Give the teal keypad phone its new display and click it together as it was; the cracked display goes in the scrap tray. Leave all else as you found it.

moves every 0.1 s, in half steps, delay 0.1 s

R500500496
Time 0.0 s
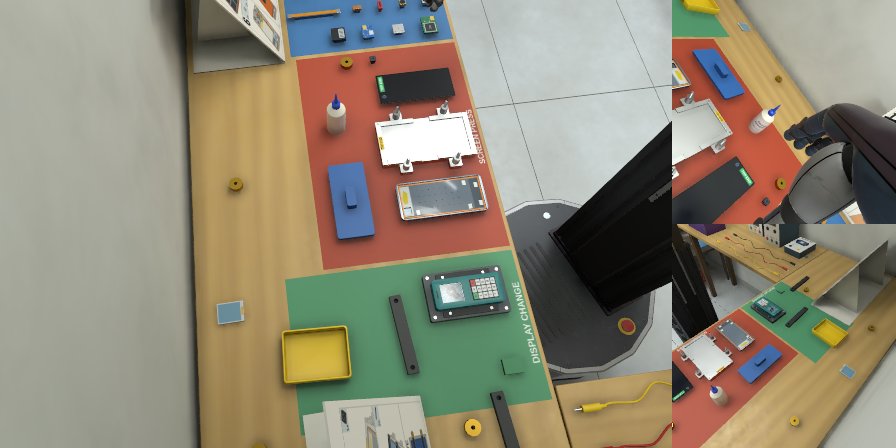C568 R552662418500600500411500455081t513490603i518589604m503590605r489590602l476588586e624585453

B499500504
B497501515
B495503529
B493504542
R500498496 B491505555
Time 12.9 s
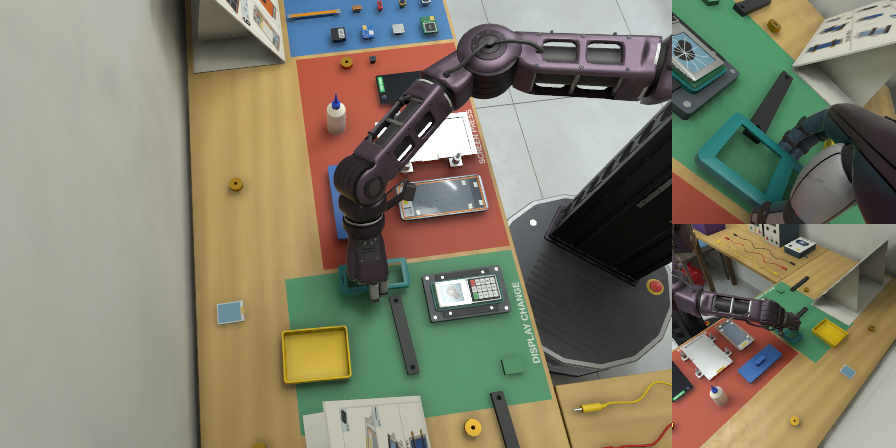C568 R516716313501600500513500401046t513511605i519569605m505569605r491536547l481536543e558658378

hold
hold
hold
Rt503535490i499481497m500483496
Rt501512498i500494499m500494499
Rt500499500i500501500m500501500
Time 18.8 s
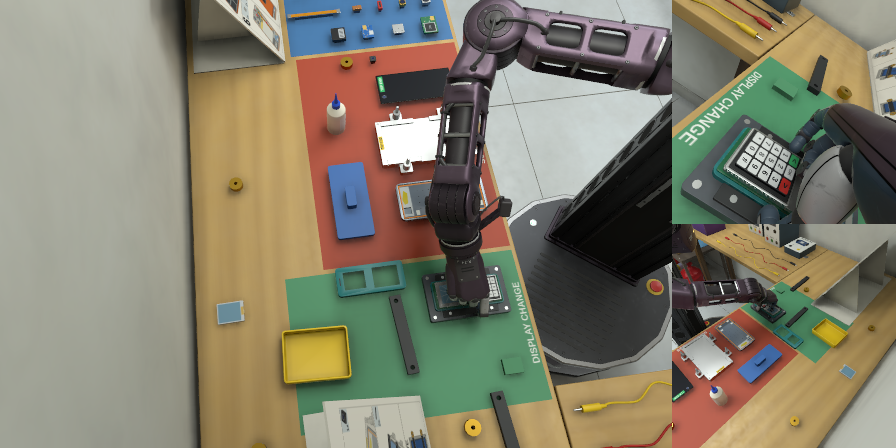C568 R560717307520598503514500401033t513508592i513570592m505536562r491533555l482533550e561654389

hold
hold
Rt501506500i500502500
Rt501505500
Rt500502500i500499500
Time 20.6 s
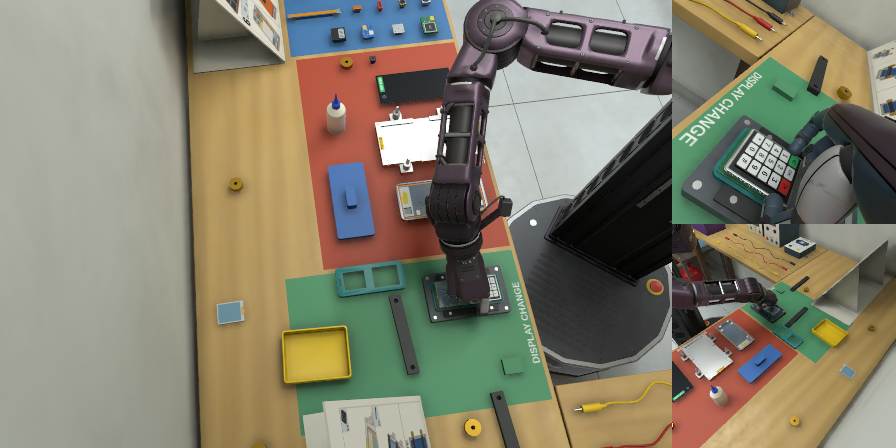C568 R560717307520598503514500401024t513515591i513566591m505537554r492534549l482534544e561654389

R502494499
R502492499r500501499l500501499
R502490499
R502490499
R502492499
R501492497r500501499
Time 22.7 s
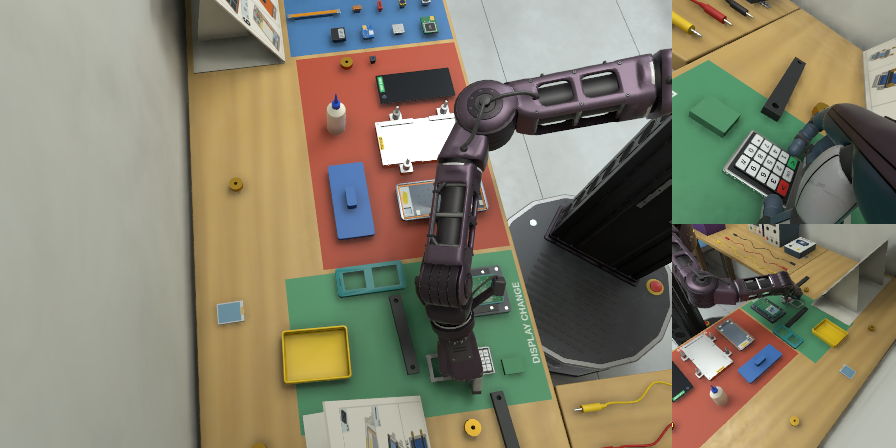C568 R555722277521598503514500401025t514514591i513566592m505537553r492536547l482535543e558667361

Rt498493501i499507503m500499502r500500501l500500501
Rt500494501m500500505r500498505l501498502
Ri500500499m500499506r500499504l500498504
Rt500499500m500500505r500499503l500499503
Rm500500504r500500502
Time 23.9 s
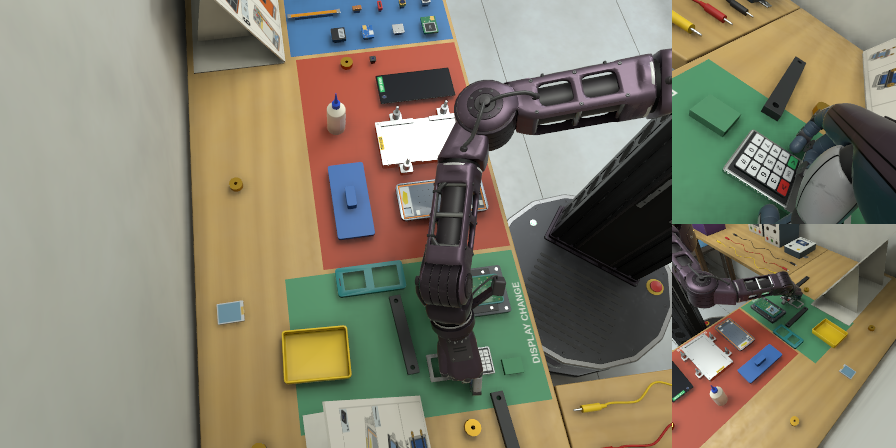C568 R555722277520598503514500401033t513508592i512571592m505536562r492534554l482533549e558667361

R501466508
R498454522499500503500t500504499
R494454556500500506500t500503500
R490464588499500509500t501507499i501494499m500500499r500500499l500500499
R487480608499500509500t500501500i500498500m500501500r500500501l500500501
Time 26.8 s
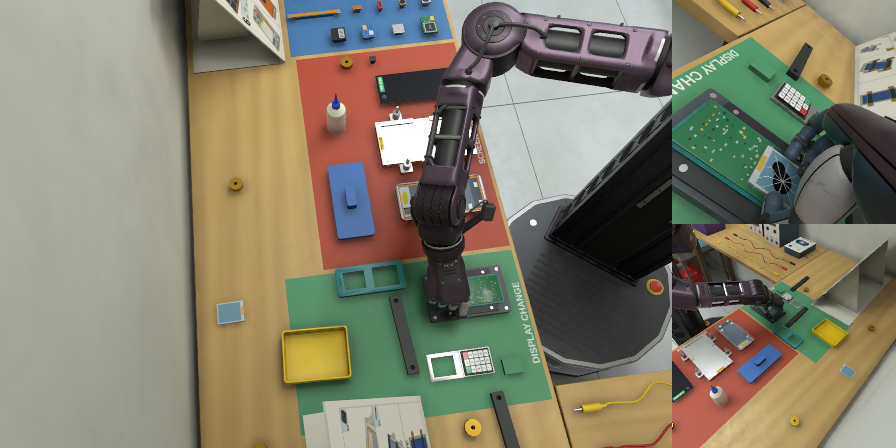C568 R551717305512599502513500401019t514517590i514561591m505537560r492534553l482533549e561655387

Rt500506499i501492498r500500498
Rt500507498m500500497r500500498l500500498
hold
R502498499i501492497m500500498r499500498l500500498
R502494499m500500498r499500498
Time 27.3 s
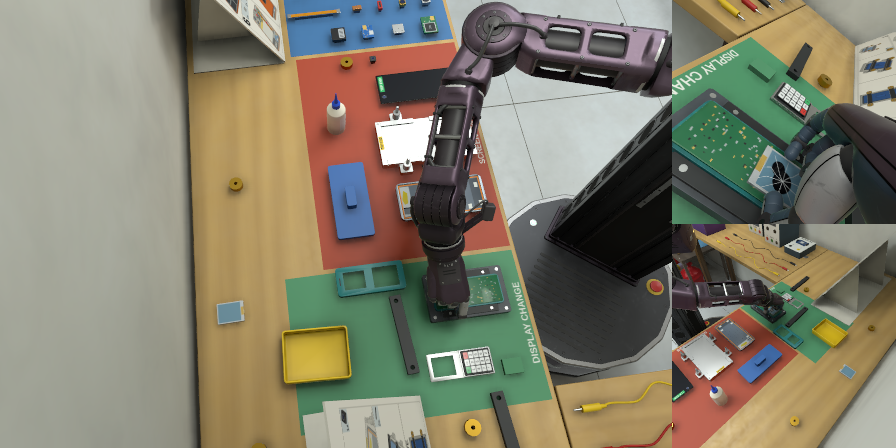C568 R551717305512599502513500401019t514517591i514561592m505537556r492534550l482533546e561655387

R502490499
R502486499m500501498r500501498l500501499
R502484499
R502480499
R502470499
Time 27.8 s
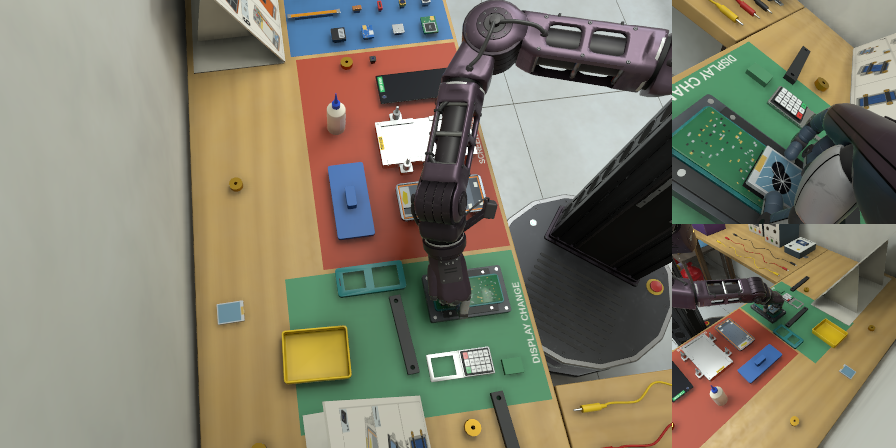C568 R551715305512599502513500401020t514517591i514560592m505538553r492535548l482534544e561655388

R502464499r500501499l500501499
R502474499
hold
R502498499
hold
hold
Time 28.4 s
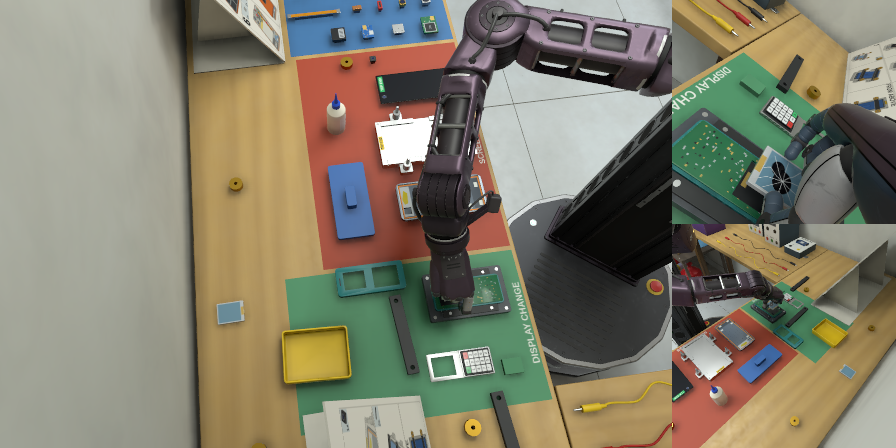C568 R551709305512599502513500401020t514517591i514560592m505538553r492535547l482535543e561653388

B502498500
B507490500
B515479500
B523469499
B529462499
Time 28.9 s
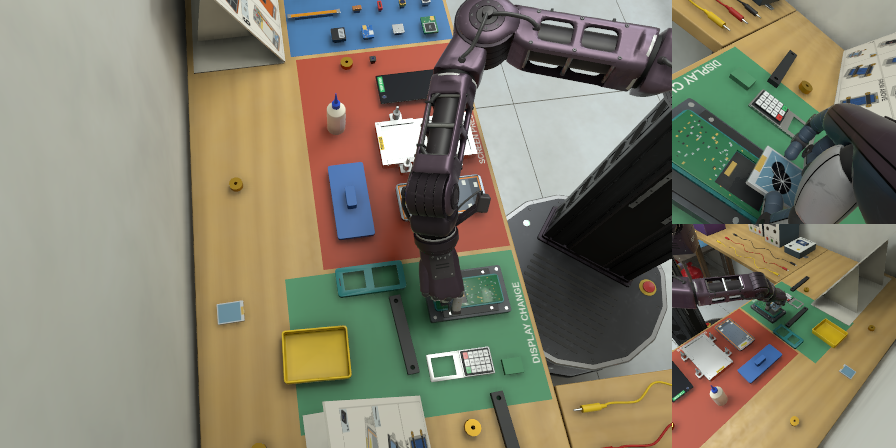C568 R544709305512599501513500401020t514517591i514560592m505538553r492535547l482535543e555653388

B534455499
B537451500
B537450499
B536451499
B534456499
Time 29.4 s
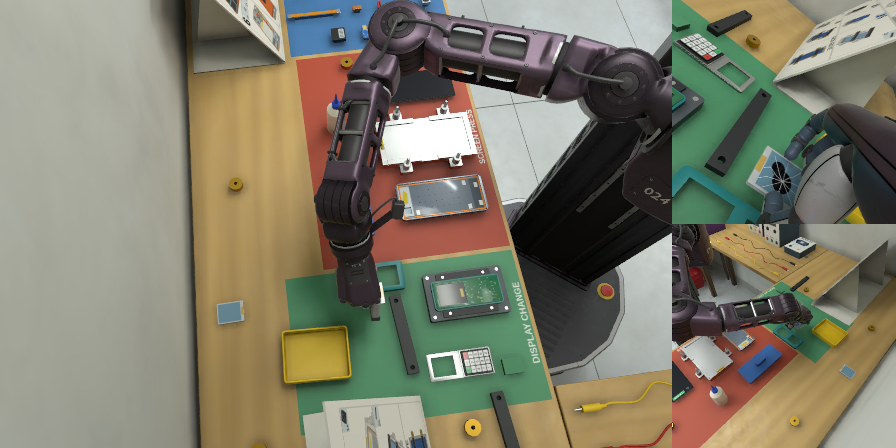C568 R515709303512599502513500401020t514517591i514560592m505538553r492535547l482535543e526653386

B529462500
B523469500
B516479500
B508490500
hold
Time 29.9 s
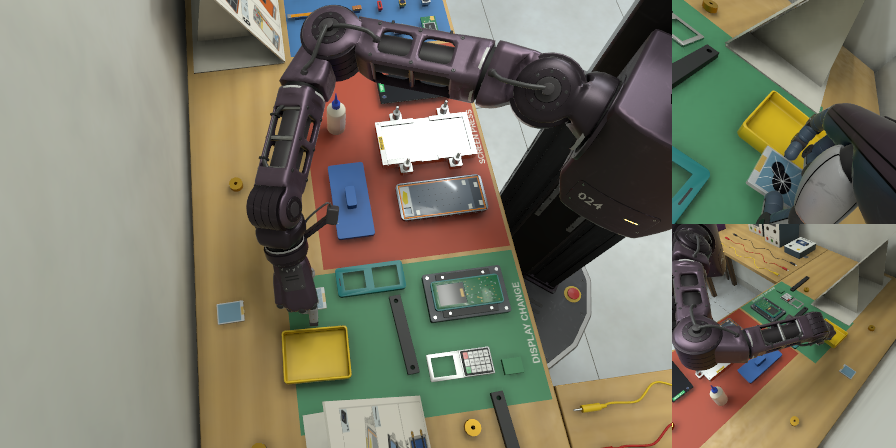C568 R491710301512599502513500401020t514517591i514560592m505538553r492535547l482535543e502653384

hold
hold
R498502501
hold
hold
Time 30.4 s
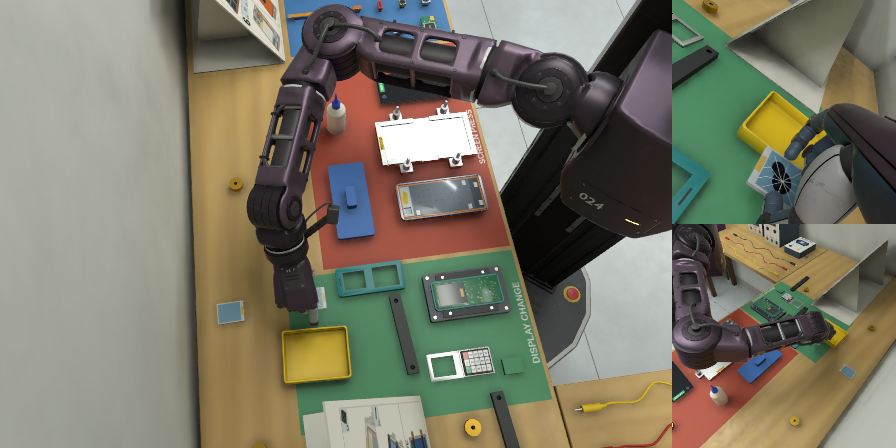C568 R491709301512599501513500401020t514517591i514560592m505538553r492535547l482535543e501653384

hold
R502498488500508500500
R503500480500516500500
R505500474500526500500
R504498477500534500500
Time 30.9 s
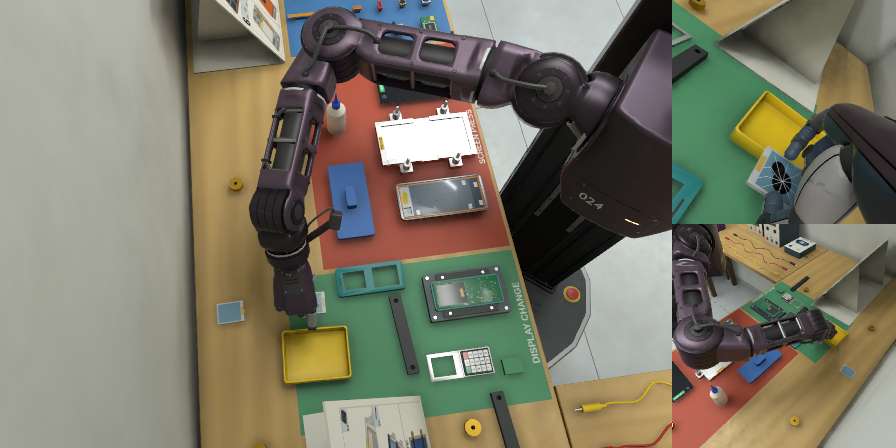C568 R491709299512599501508500400020t514517591i514560592m505538553r492535547l482535543e501653383

R504498477500538500500
R505498479500538500500
R505500479501540502500
R505498479501540502500
R504498477500540500500
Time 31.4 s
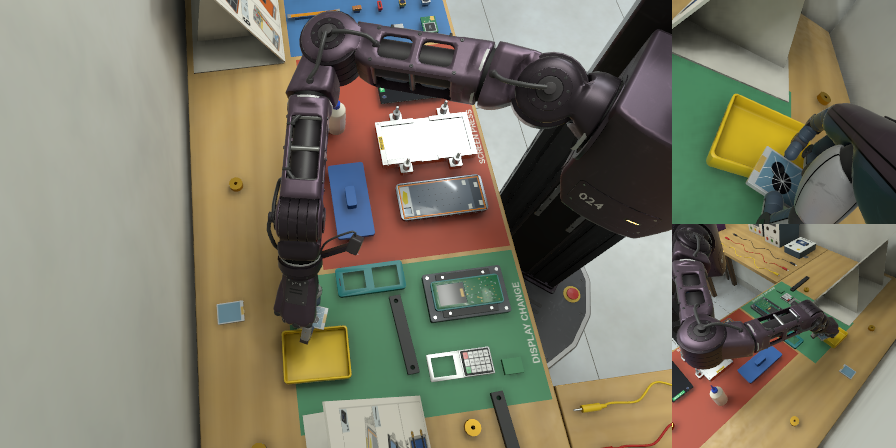C568 R491709294512599498478500403020t514517591i514560592m505538553r492535547l482535543e501654382

R504498477500538500500
R505500479500540500500
R505500479500540500500
R503500480498540501500
R502500478498538501500
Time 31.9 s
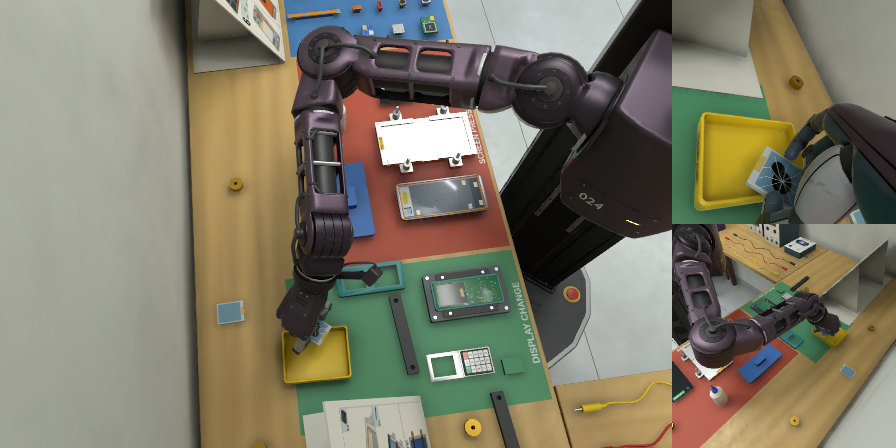C568 R492709288511599494444501417020t514517591i514560592m505538553r492535547l482535543e500657378

R505500479501540502500
R505500479501540502500
R505500479500540500500
R505504479500536500500
R503510480500528500500
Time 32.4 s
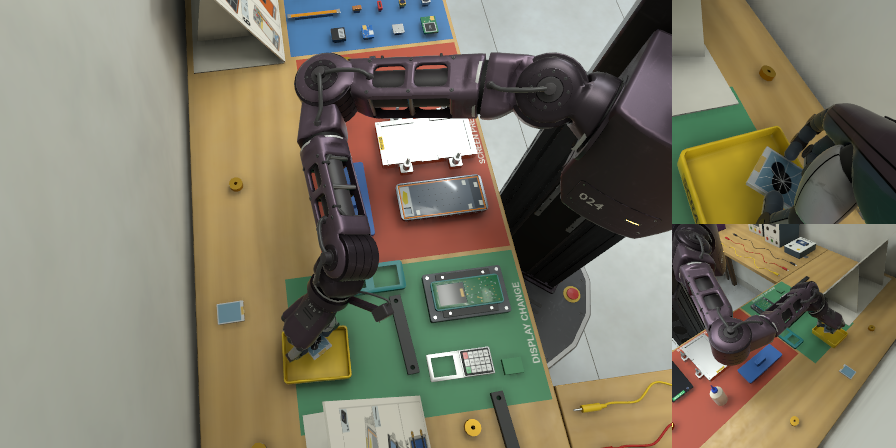C568 R492710283508599490420500440019t514517591i514560592m505538553r492535547l482535543e499662370

R503514481501518502500
R502512488501510502500
hold
hold
hold
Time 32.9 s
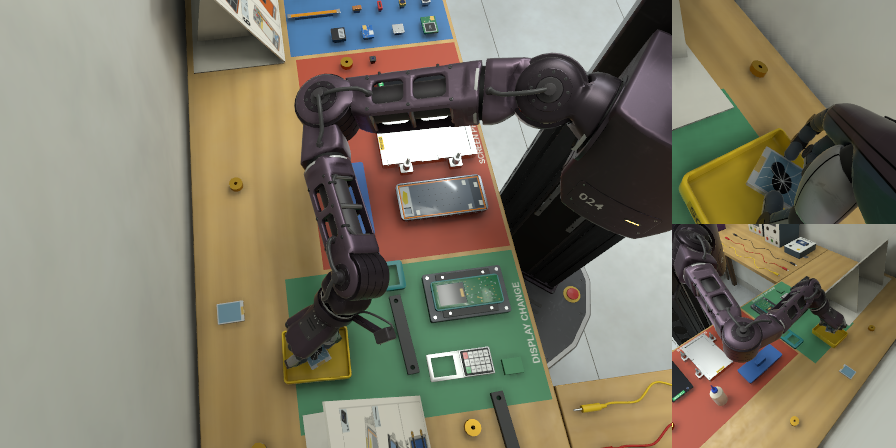C568 R492712280506599489413500450019t514517591i514560592m505538553r492535547l482535543e499666364

hold
R503518501e500498500
R503534501500502500500
R501544502
R501540502t500505498i500494498r500501500
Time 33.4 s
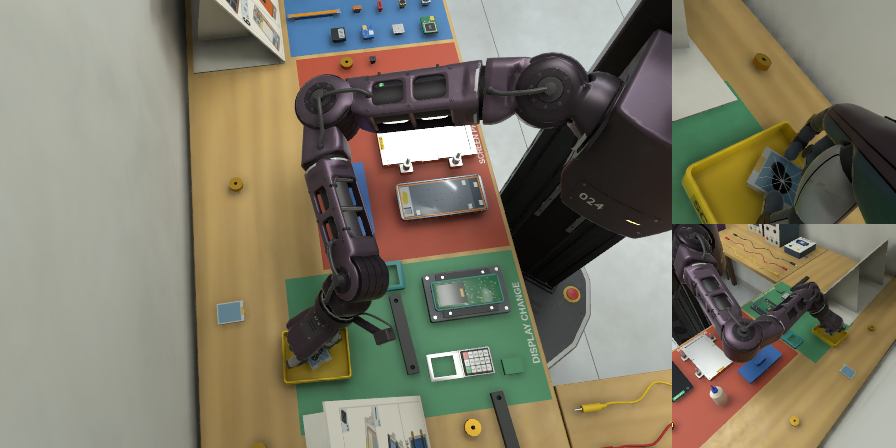C568 R492715280506599490413500450019t514517591i514560592m505538553r492535547l482535543e499666364

R501524502t500502500i500498500r500501500
R503510501500500500500t500499500i500501500r500499500
Rt499496500i500503500r500499500
R502500499t499494500i500506500
Ri499507500m500499504r500499503l501498502
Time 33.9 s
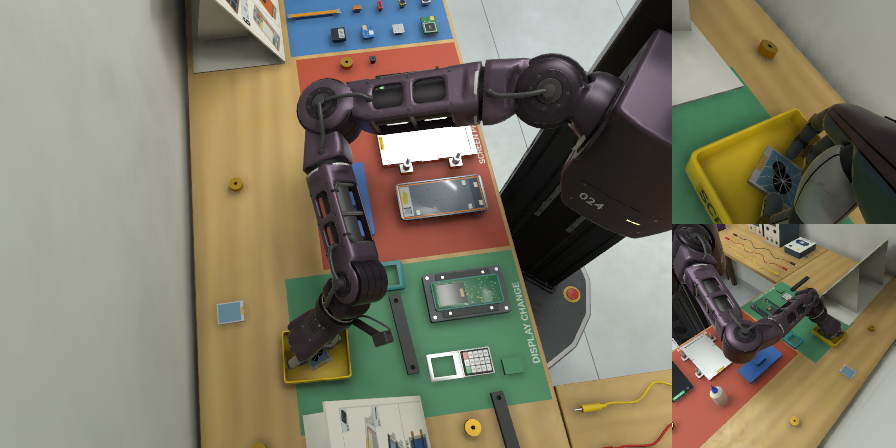C568 R492721280506599489413500451023t514515591i514562592m505538553r492535547l482535543e499668364

Rt500498500i499504500m500500505l501498503
Rm500500505r500499506l500499504
Rm500500505
Ri500499500m500499504r500500502l500500502
Rm500499503r500500502
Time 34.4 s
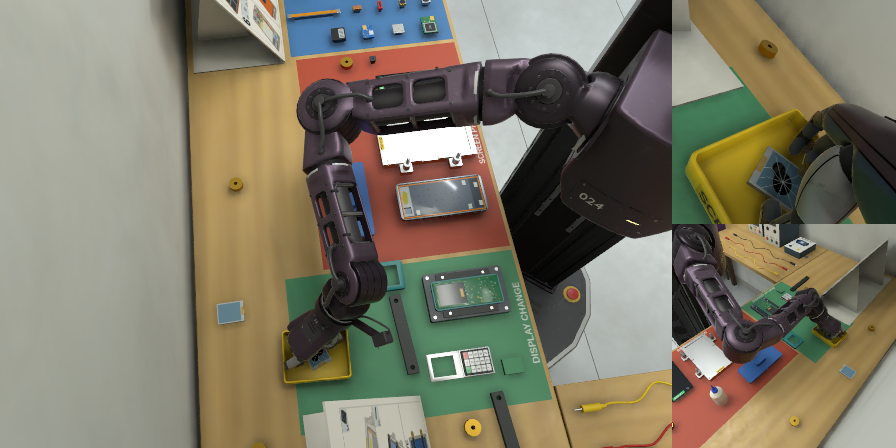C568 R492721280506599489413500451028t513512591i513567592m505537560r492534553l482533547e499668363

Rl500500501
Rm500500501l500500501
Rr500500501l500500501
R503496501l501500502
R503488501
R500478500
R500472500
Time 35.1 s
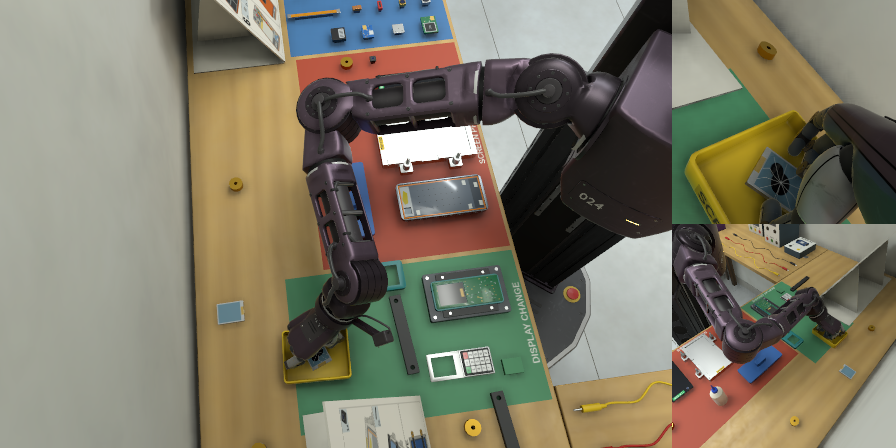C568 R492719280506599489413500451027t513512591i513566592m505536562r492534555l482533550e499668364

R502470499
R502468499
R496468501t500499500i500502500
R486472508500496500500
R475478514500486500500
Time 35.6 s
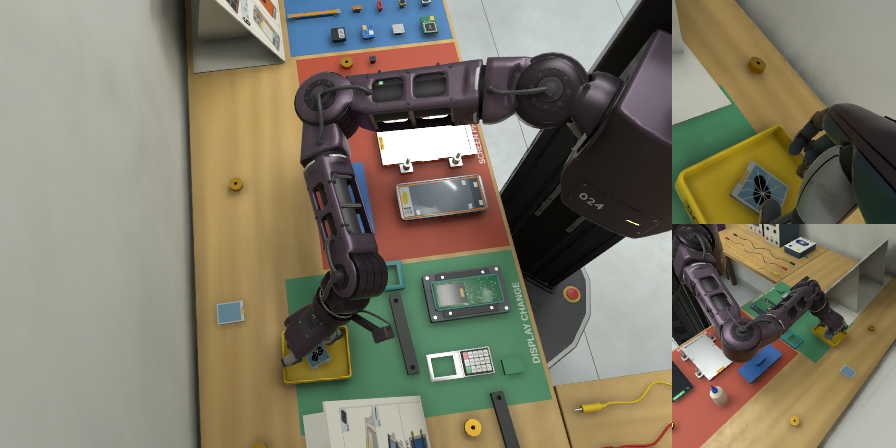C568 R491712280506599489413500451028t513511591i513567592m505536562r492534555l483533550e499666364

R468484517501474502500
R466490518501466502500
R466494518501462502500
R466496518501462502500
R465498516501462504500
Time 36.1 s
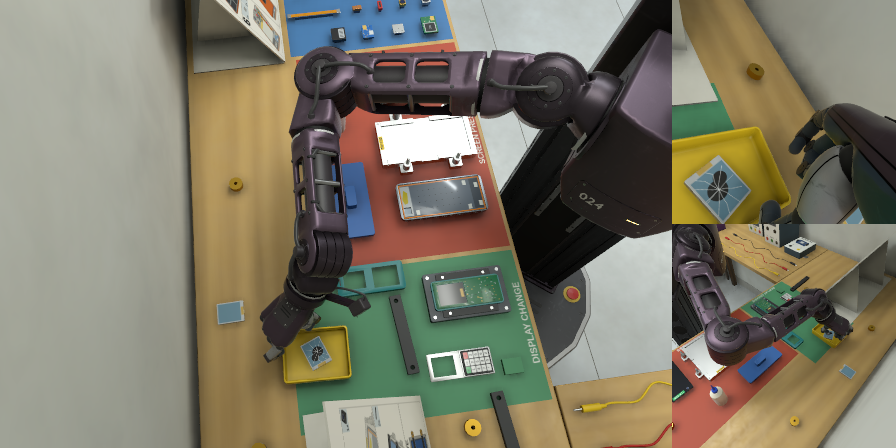C568 R483709285507599492428500431029t513511591i513568592m505536562r492534555l483533550e499660371

R465500516501462504500
R466500518501462504500
R466498518501462502500
R466498518501462502500
R466498518501460504500
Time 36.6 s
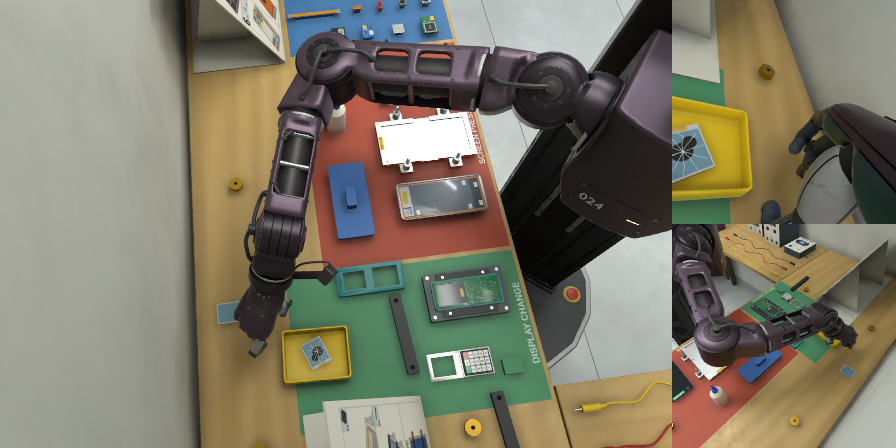C568 R474710289507600496453499412029t513511591i513568592m505536562r492534555l483533550e499657376

R466498518501460504500
R465498516501462504500
R465500516501462504500
R466502518501460504500
R468504517501460504500
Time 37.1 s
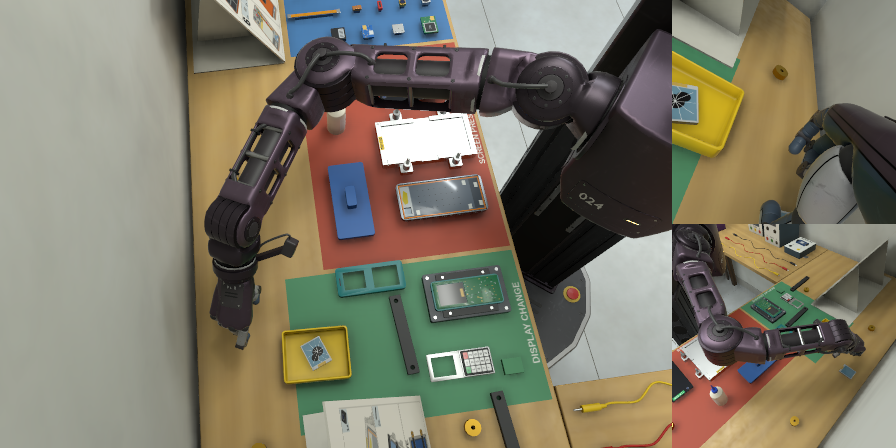C568 R465710293506600499484500401029t513511591i513568592m505536562r492534555l483533550e499658374

R468504517501462504500
R468508517501462504500
R472514515501468502500
R477524513
R484522508
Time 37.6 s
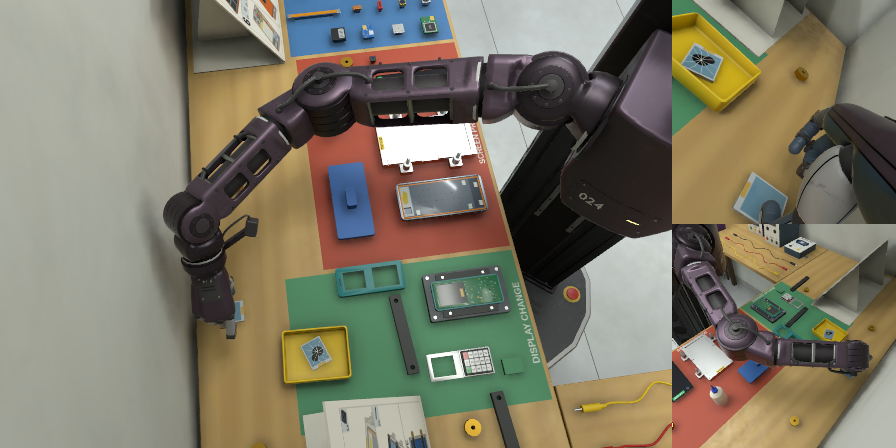C568 R458712297504600501513500401029t513511591i513568592m505536562r492534555l483533550e498662365

R493514505501500502500
hold
hold
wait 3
R503498501
hold
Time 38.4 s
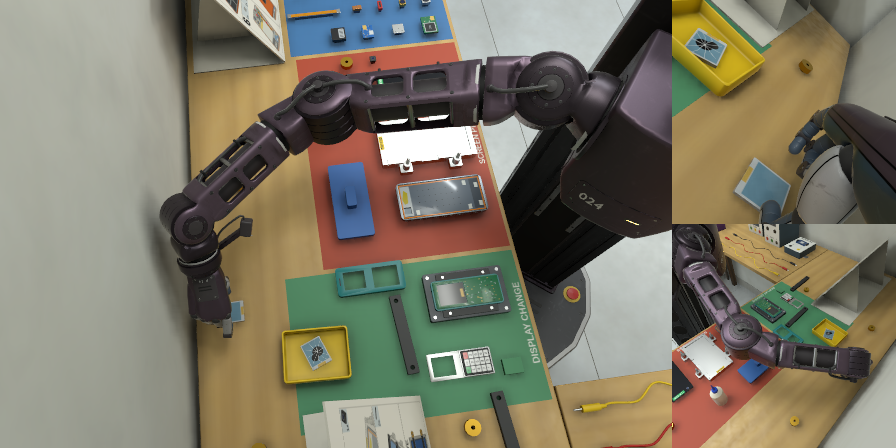C568 R455715298504600501515500401029t513511591i513568592m505536562r492534555l483533550e498663363

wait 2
R503514501t500501500i500499500
R501528502e502506493
R500534500
R499530498498500501500
R502520499
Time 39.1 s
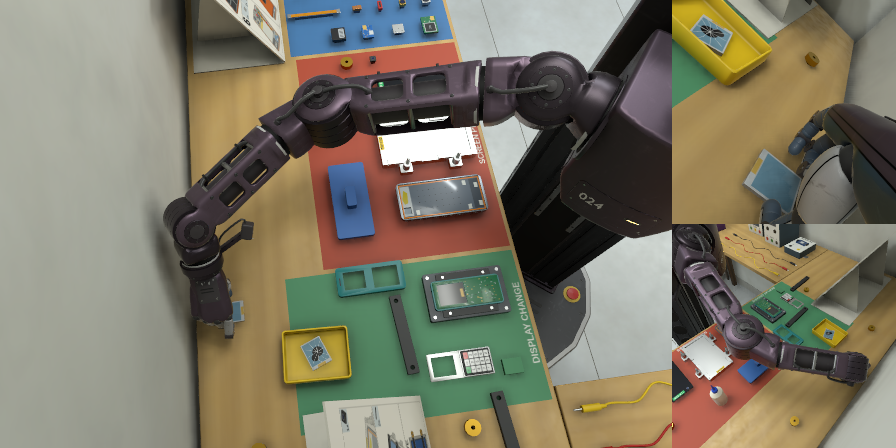C568 R455720298504600501515500401028t513511591i513567592m505536562r492534555l483533550e498664362

hold
hold
Rt500504500i500495500
Rt500505500
Ri501495500
Ri501495500
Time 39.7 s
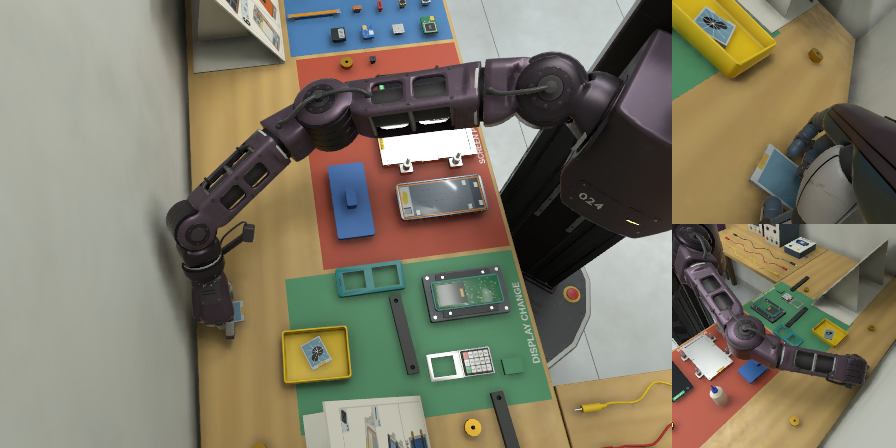C568 R455722298504600500515500401025t513513591i513565592m505536562r492534555l483533550e498665361

Ri501495500
Rt500501500i500495500
Rt500499499i500498499
Rt500503499i500497498m500500498r500500499l500500498
Ri501497498m500500497r500500497
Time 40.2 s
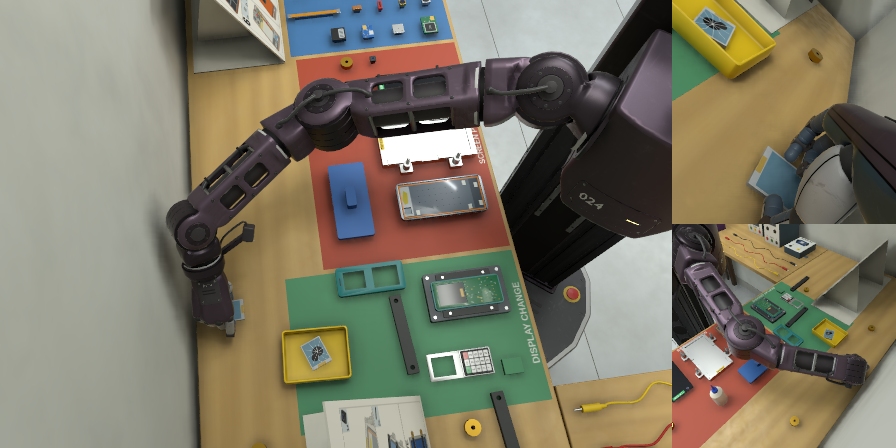C568 R455722298504600500515500401020t513515591i514559592m505536562r492534555l483533550e498665361

Rt501507498i501493498l500500498
Rm500500497r500500498l500500498
Rt500507498i501491497r500500498l500500498
Rm500500497r500500498
Rr500500498l500500498
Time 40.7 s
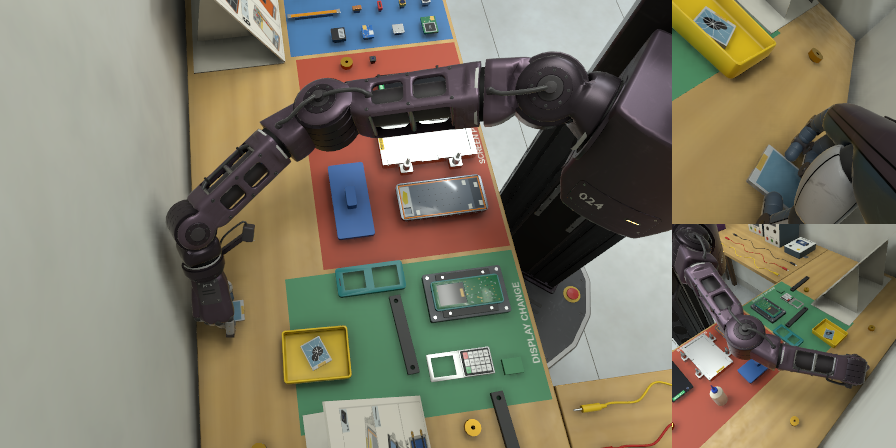C568 R455722298504600500515500401019t514516591i514560592m505536558r492533552l482533547e498665361

hold
R502496499m500500498r500500498l501501498
R502492499
R504488500
R504484500m500501498r499501499l500501499
R503480501
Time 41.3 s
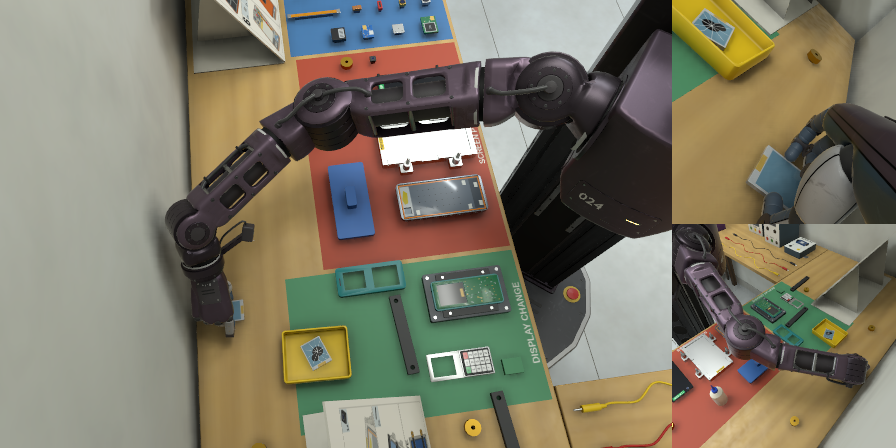C568 R455721298504600500515500401019t514516591i514560592m505536555r492533549l483534544e498665361

R502470499
R502458499
R503452501r500501499l499500499
R503456501
R502470499
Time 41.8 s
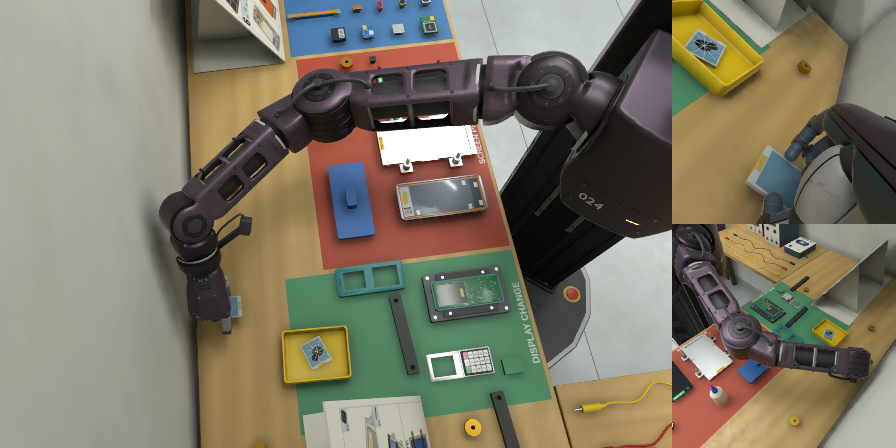C568 R455713298504600500515500401020t514516591i514560592m505537553r491534548l482535543e498662363

R502484499
hold
hold
hold
B497502501
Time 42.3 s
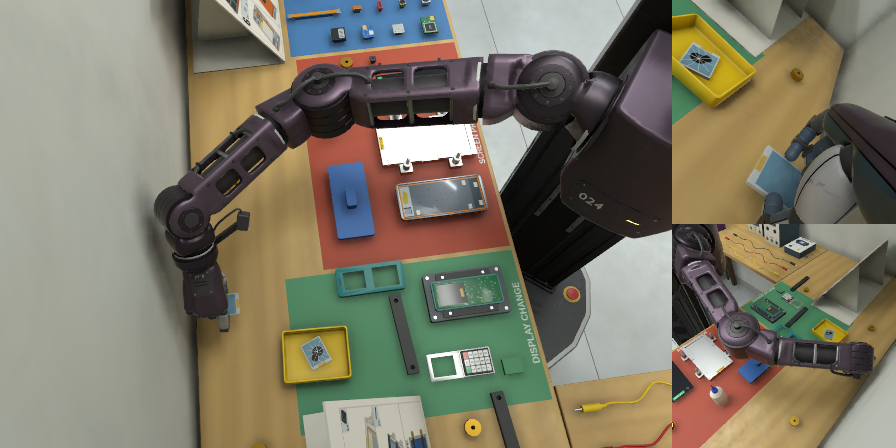C568 R455709298504600500515500401020t514516591i514560592m505537553r492535547l481535543e497660364

B490507505
B480515510
B470522515
B461528519
B454533522
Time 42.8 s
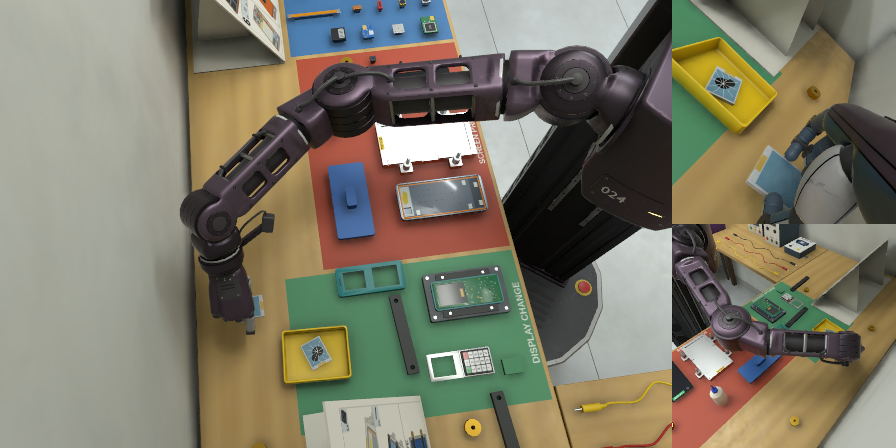C568 R468709297504600500518500402020t514516591i514560592m505537553r492535547l481535543e506660365

B450536524
B448537525
B449537525
B452534523
B457530521
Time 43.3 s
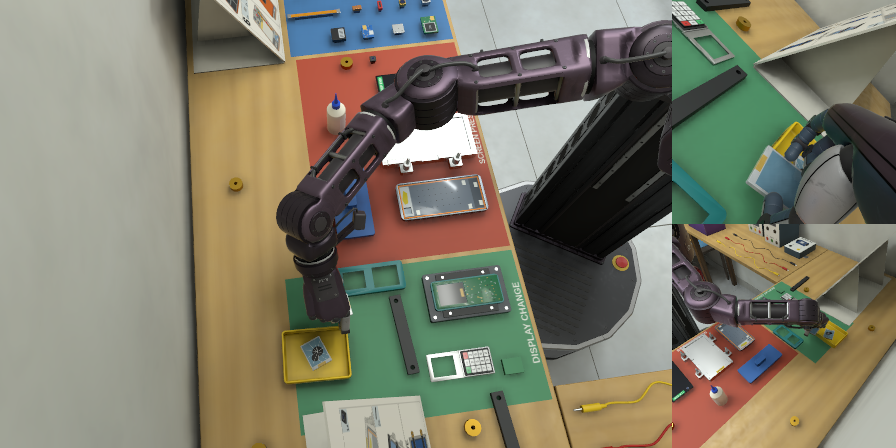C568 R504709297503600501527500404020t514516591i514560592m505537553r492535547l481535543e535660367

B464526518
B474519513
B485511507
hold
hold
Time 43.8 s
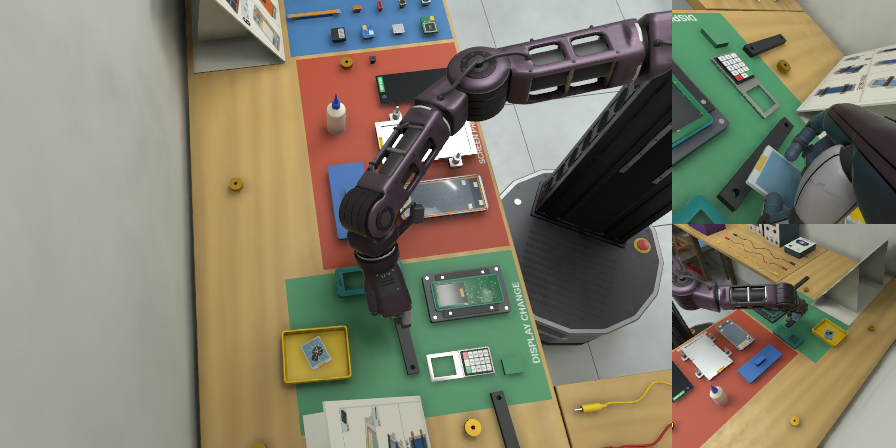C568 R524709299503600501532499405020t514516591i514560592m505537553r492535547l481535543e554660370

hold
hold
hold
hold
hold
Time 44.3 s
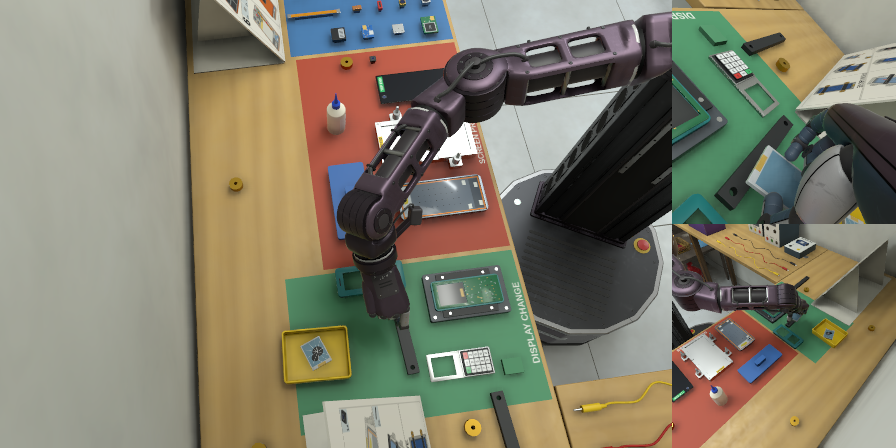C568 R523709298504600501532500405020t514516591i514560592m505537553r492535547l481535543e553660370

R521500505500502500500
R545498510501506497500
R574498518502512495500
R593500523503518490500
R604504524502522488500
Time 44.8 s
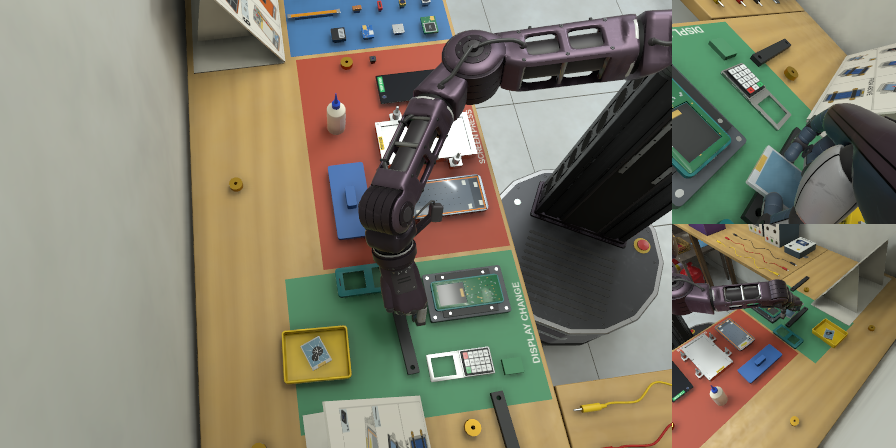C568 R533709301505600502526500404020t514516591i514560592m505537553r492535547l481535543e553659378

R601510522502522488500
R575520516501516491500
R545528510
R519522503499504498500
Rt499507497r500501499l501500500
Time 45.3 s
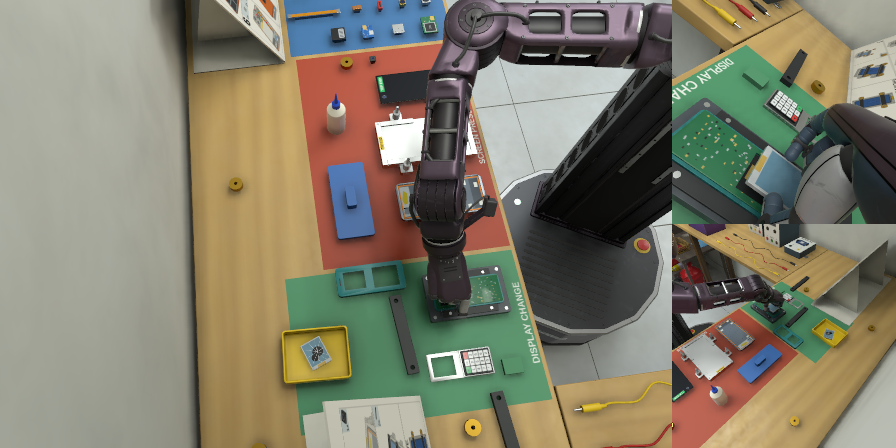C568 R550713305512599501514500401020t514516591i514560592m505537553r492535547l481535543e554655390

hold
hold
R501504497501498502500
R501510497500498504500
R503512497
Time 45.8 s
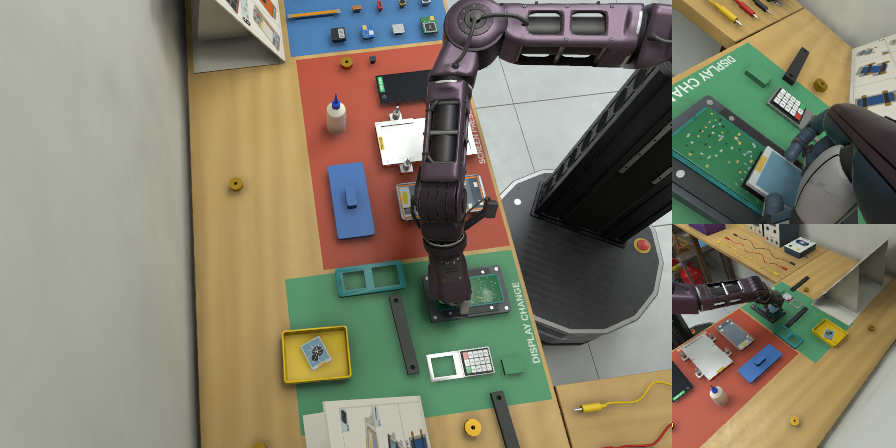C568 R551714305512599501513500401020t513517591i514560592m505537553r492536547l482535543e554655390

R502510499
R502508499
R503506501t499505498i501493498
R502504499t500502499i501498499
Rt500499500i500501500
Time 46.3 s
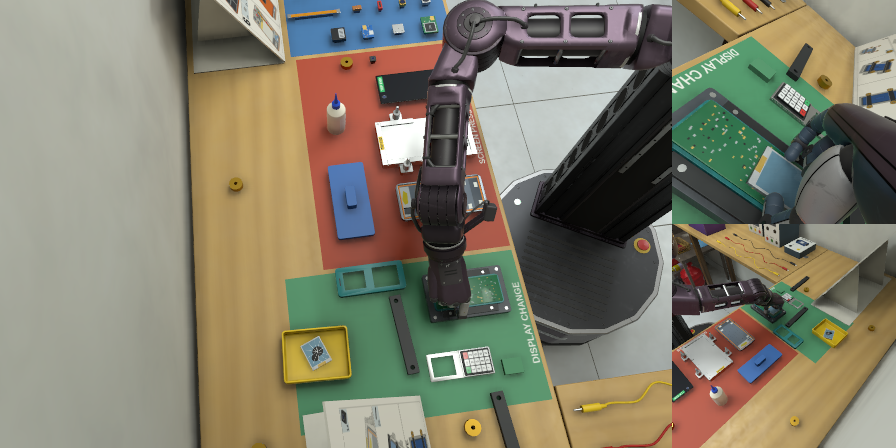C568 R551717305510599501514500401020t513517591i514560592m505537553r492536547l482535543e554656389

Rt500496500i500503500
Rt499494500i499506500
Ri499508500m500499504r500499503l500499503
Rt498497500m500500505
Rt499498500i500502500m500500505r500498506l500498505
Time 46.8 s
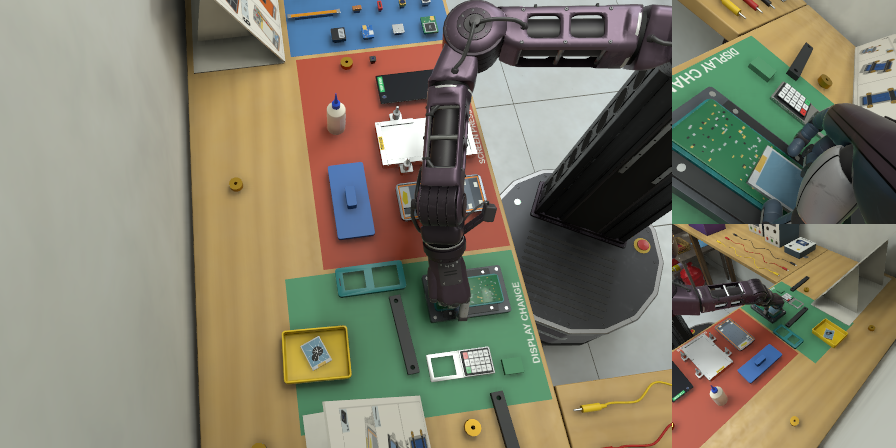C568 R551717305510599501514500401028t512511591i513567592m505537555r492535548l482534544e554656389

Rm500500505r500499503l500499502
Rt501499500m500500504l500500501
Rt502501500m500500503r500500502l501500501
Rt501501500r500499502
Rr500500502
Rr500500502l500500501
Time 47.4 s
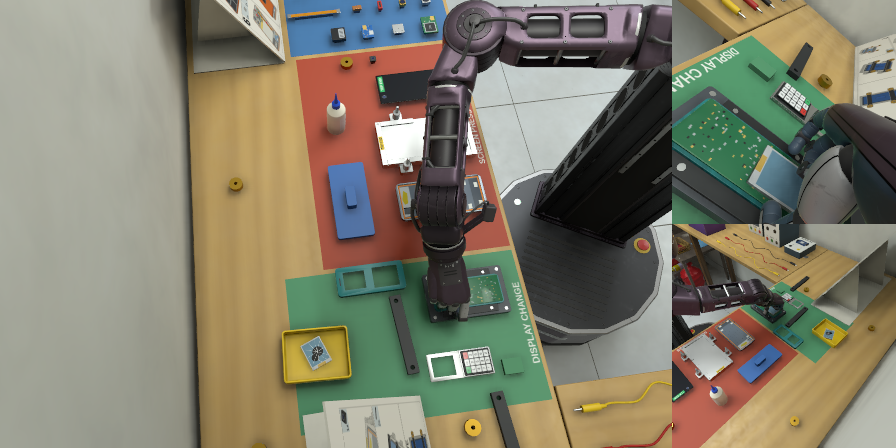C568 R550717305510599501514500401029t513511591i513568592m505537562r492533554l482533548e554656389

R503496501l500500502
R503490501
R505482490t500497501i499503500
R508474471
R513476445501500497500i500502501
R517484418502500495500
